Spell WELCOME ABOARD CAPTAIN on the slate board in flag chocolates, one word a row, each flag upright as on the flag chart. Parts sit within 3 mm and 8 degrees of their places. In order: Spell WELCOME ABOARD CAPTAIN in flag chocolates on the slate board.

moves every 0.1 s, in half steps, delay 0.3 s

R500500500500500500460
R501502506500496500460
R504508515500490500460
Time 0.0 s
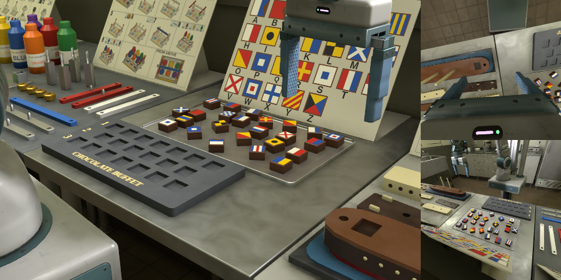C524 R532552393499600500434500575110e458450380

R513518540501476498468
R523532570501460498500
R532544594500446500500
R535550606498438499500
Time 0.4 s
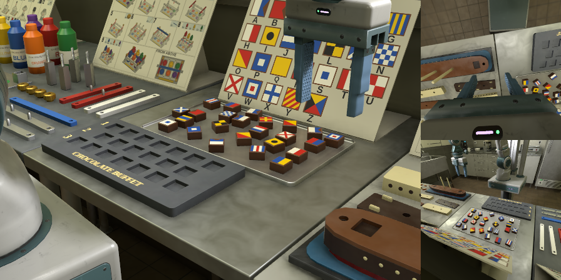C524 R533553395499600500431500572048e458450380

R536550609498436499500
R535550611500436500500
R536550609500436500500
R536552609501436498500
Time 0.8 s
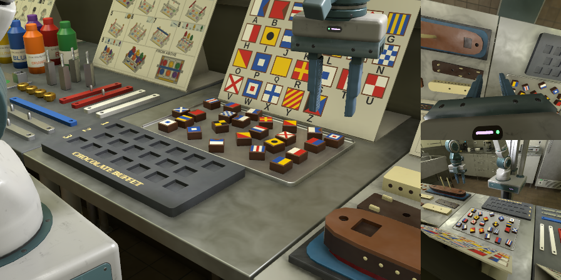C524 R539562414500600500409500541038e469455386

R534550608501434498500
R535550611501434498500
R536552609500436500500
R536552609500436500500
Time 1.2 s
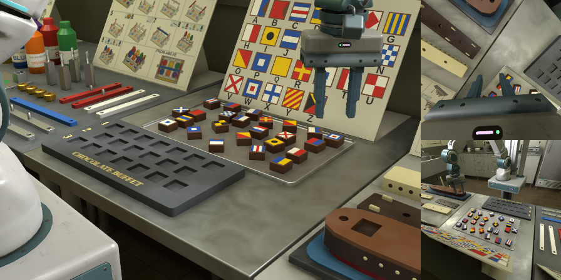C524 R546572435500600499400500497038e482464396

R536554609501436498500
R534556608501436498500
R530556597501442498500
R526552579501452498500
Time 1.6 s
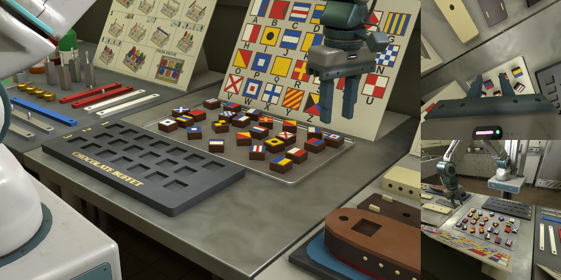C524 R554582458499600499412499453038e494479406

R517540550501470498500
R509526524501486498500
R502514507
R502506501
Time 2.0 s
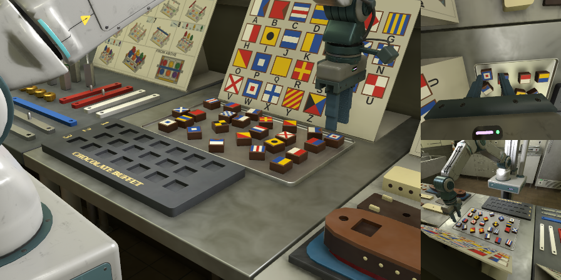C524 R560593476500600500435500424038e502498417

R501502498500500500500
hold
hold
R500502500
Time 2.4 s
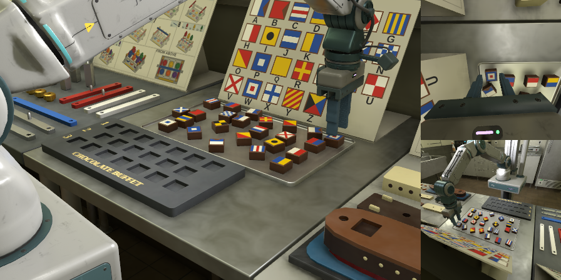C524 R560596478500600500438500422038e504503420

R503512500
R504522498
R502528497
R501524498
R500514500
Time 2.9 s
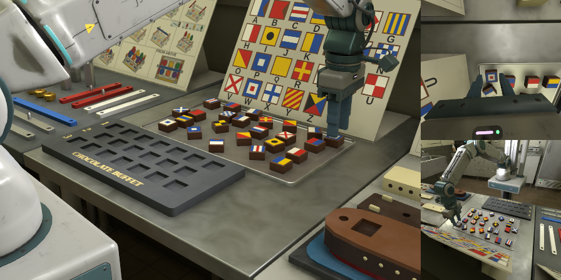C524 R561597477500600500438500422038e504504420

hold
hold
R500500500500500500463
hold
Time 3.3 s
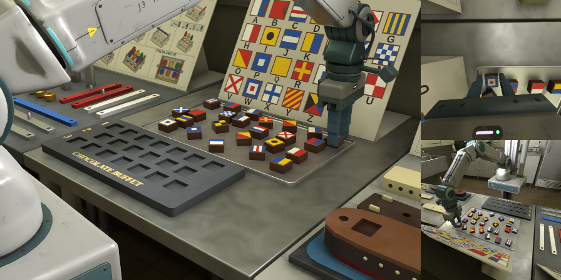C524 R561601477500600500438500422038e505506420

hold
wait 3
R500484500
R498468499
R497452500
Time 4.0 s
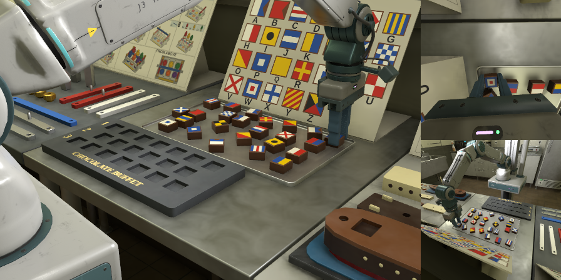C524 R561601477500600500438500422029e505506420

R489450502
R462454507
R429464512500502500500
R395480517
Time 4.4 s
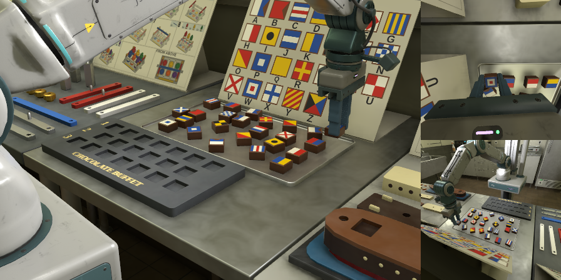C524 R561595477500600500438500422029e504503419

R376492520500504500500
R366498522
R365498524499502502500
R366500522499502502500
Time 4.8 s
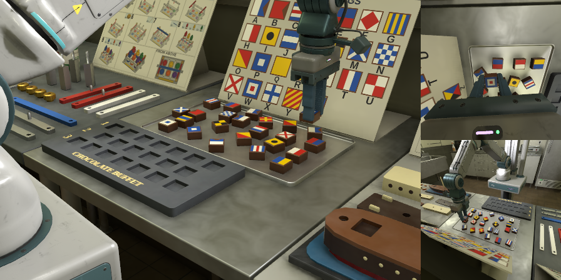C524 R545589480501600500437501422029e497492419

R364500521
R364500521502504501500
R363498523
R365500524499504502500
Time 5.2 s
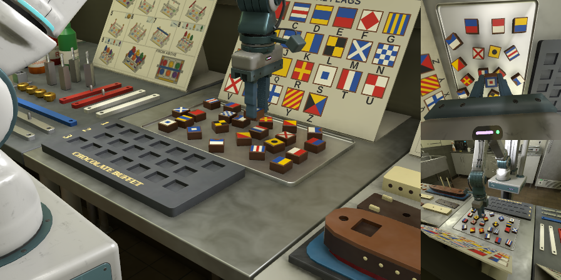C524 R518589485501600500436500424029e485480421

R365498524
R366500522499502502500
R364500521502502501500
R364504521502504501500
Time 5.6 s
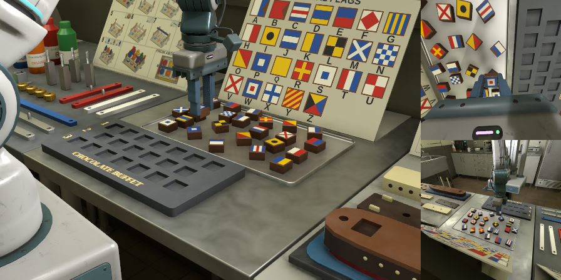C524 R490589489500600500434500425029e472473425

R369506522
R388512519
R414514515500502500500
R450516507
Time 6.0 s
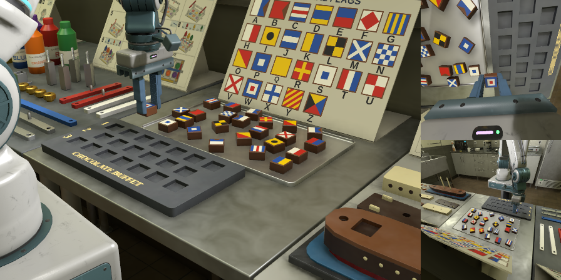C524 R463589494500600500432500426029e460470430

R478514503
R497510500
hold
R501502498
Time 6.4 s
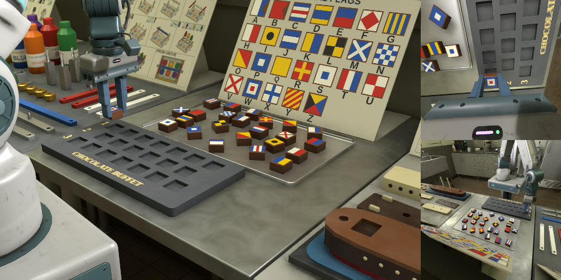C524 R448592496500600500431500427029e451471434

hold
hold
hold
R503502500500498500500
R506506499
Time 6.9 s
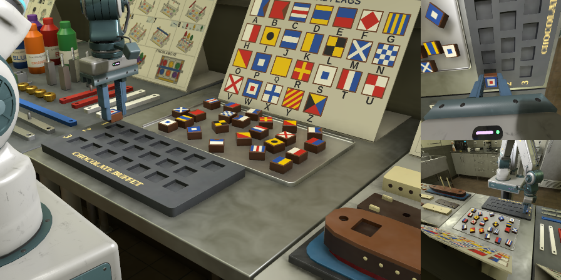C524 R448593496500600500431500427029e451472435

R506514499
R501518498
R501522498
R500522500
R500516500
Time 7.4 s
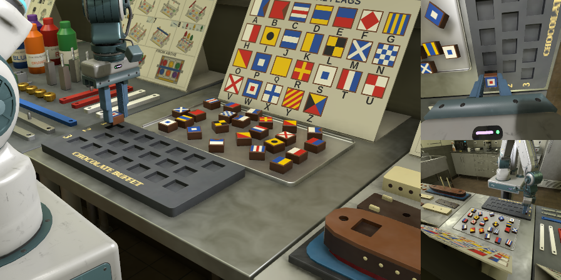C524 R449595496500600500432500427029e451472436

R500510500
hold
hold
hold
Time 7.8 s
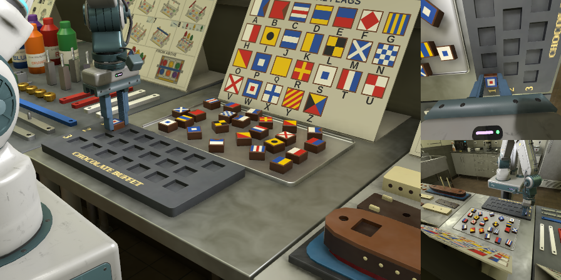C524 R448599496500600500432500427029e452474438

R500500500500500500510
R500500500500500500509
hold
hold
R500496500
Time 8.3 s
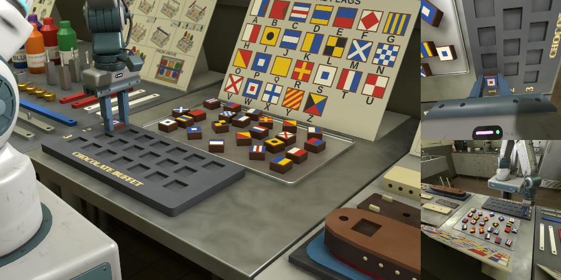C524 R448599496500600500432500427039e452475438

R500486500
R500476500
R504468501
R521468508
R549474524
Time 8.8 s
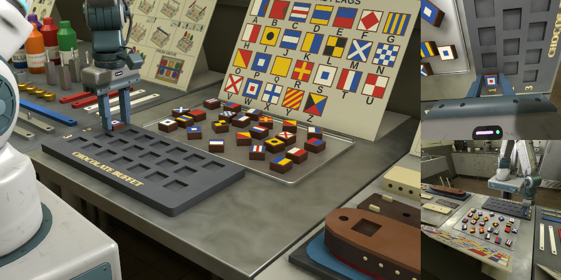C524 R448597496500600500432500427038e452474438

R578484539
R600494550
R613498557500498500500
R616502559
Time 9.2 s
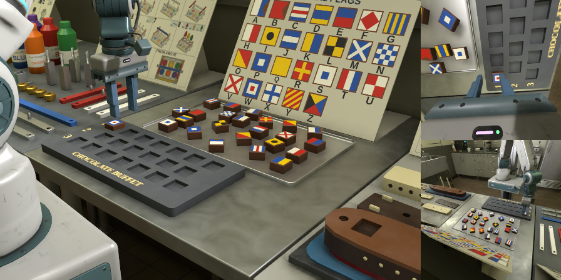C524 R455592499500600500432500427038e453472435

R619502559
R619500559
R619502559501498498500
R616506559
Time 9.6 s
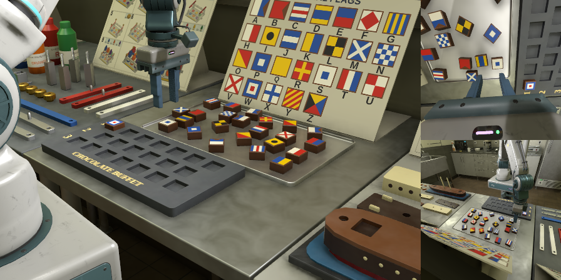C524 R477591511500600500433500426038e464481439

R603512552
R587514545
R559516531
R530516517
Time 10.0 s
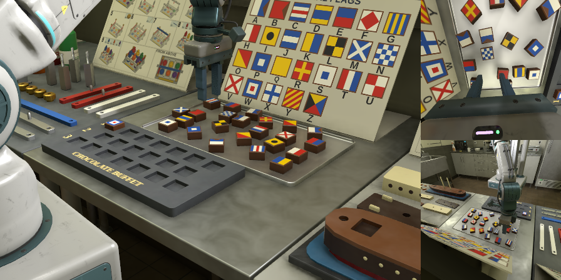C524 R501592522500600500433500425038e475497445

R509512504
R500506500
hold
hold
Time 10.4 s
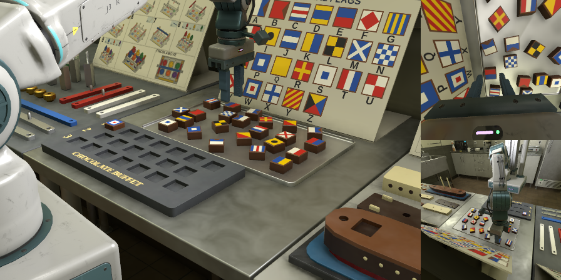C524 R511595527500600500433500426038e479512449

R500500500
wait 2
R500512500
R500522500
R500528500
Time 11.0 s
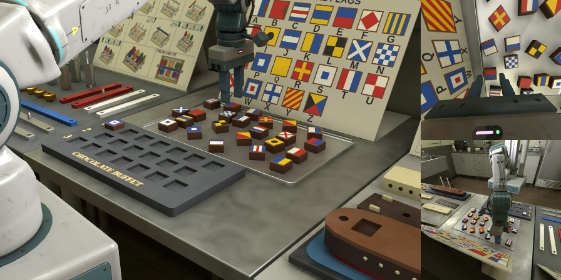C524 R511596527500600500433500426038e479512449

R502522501
R500512500
hold
hold
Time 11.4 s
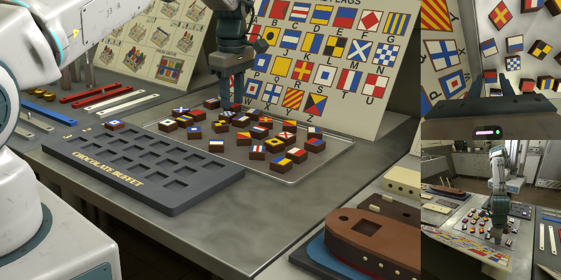C524 R511600527500600500433500426038e479514450

R500500500500500500462
hold
hold
hold
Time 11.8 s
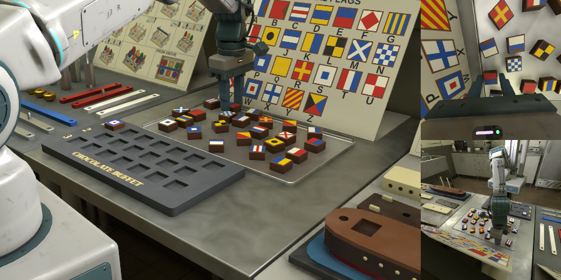C524 R511601527500600500433500426036e479515450

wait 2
R500486500
R500470500
R498454499500502500500
R492448494500506500500
R471454478500524500500
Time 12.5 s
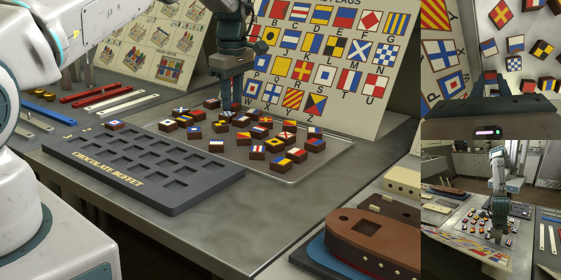C524 R511600528500600500433500426029e479515450

R446464462500544500500
R420480443499564502500
R405492434499578502500
R398498429499584502500
